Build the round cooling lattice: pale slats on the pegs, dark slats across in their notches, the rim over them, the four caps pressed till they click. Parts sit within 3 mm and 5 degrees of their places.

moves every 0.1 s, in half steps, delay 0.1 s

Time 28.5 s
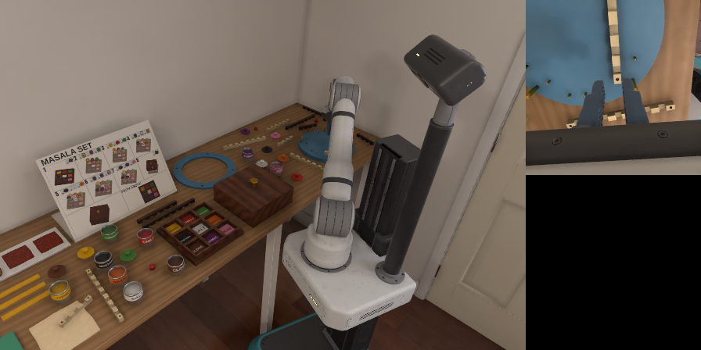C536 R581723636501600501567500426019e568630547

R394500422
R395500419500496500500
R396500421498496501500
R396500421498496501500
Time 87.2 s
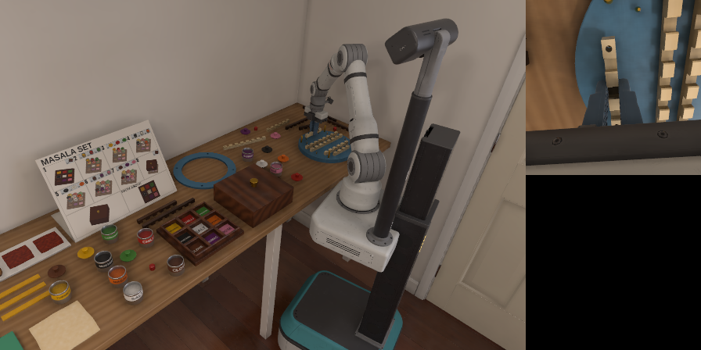C536 R572743676500600500567500426011e586622607

R501514502
R500508500
hold
R500502500
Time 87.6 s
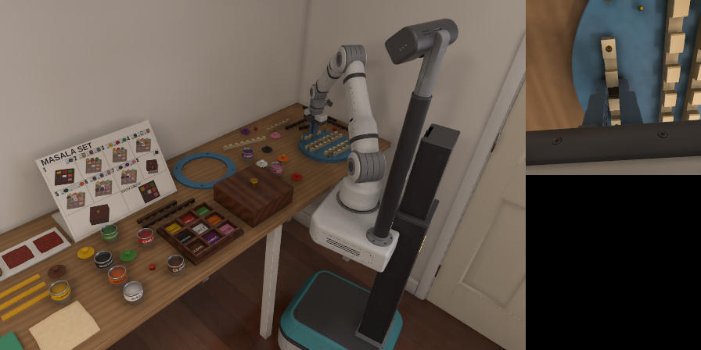C536 R572745676500600500567500426011e586623608

hold
R500502500500500500510
R500502500500500500508
hold
hold
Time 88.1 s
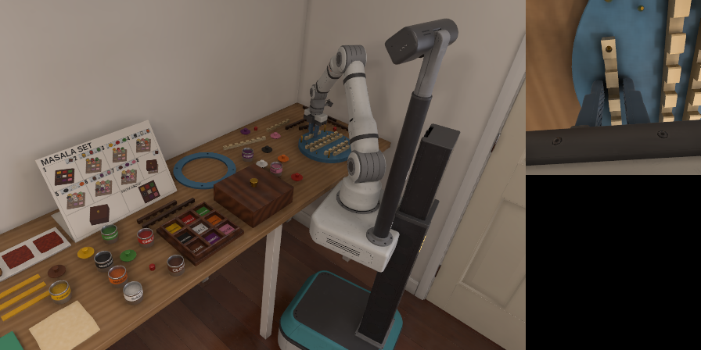C536 R572746676500600500567500426019e586623608

hold
hold
R500484500
R499466503
R488440512
